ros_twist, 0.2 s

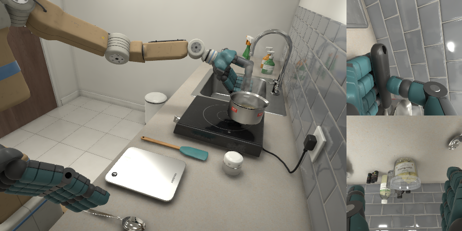R 570 -198 195, 69 1 -73, 1 100 2, 156, tips 0 -96 181, 43 93 184, 14 93 184, -14 93 184, -43 93 184. L 818 615 218, 94 7 -32, 33 -22 92, 8, tips 0 -18 157, 43 -52 186, 14 -52 186, -14 -52 186, -43 -52 186. Camera 788 -281 523, -28 81 -52, 93 36 6

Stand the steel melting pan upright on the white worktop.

right_twist: {linear: {x: 0.000, y: 0.000, z: 0.000}, angular: {x: 0.00, y: 0.00, z: 0.00}}
right_gripper: {position: 0.156}
right_thumb: {thumb_x: 0.000, thumb_y: 0.000, thumb_z: 0.000}
right_index: {index_x: 0.000, index_y: 0.000, index_z: 0.000}
right_middle: {middle_x: 0.000, middle_y: 0.000, middle_z: 0.000}
right_ring: {ring_x: 0.000, ring_y: 0.000, ring_z: 0.000}
right_little: {little_x: 0.000, little_y: 0.000, little_z: 0.000}
left_twist: {linear: {x: -0.001, y: -0.092, z: -0.003}, angular: {x: 0.00, y: -0.02, z: -0.09}}
left_gripper: {position: 0.000}
left_thumb: {thumb_x: 0.000, thumb_y: 0.000, thumb_z: 0.000}
left_index: {index_x: 0.000, index_y: 0.000, index_z: 0.000}
left_middle: {middle_x: 0.000, middle_y: 0.000, middle_z: 0.000}
left_ring: {ring_x: 0.000, ring_y: 0.000, ring_z: 0.000}
left_little: {little_x: 0.000, little_y: 0.000, little_z: 0.000}
